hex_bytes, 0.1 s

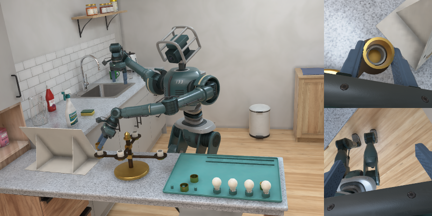R -311 483 2051, 0 100 0, -69 0 72, 110. L -420 756 1703, -58 79 -19, -33 -2 94, 41. Base. Camera 920, -3 32 95, 100 9 0

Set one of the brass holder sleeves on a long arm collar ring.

800800800800800800000800800800800800800B6A800800800
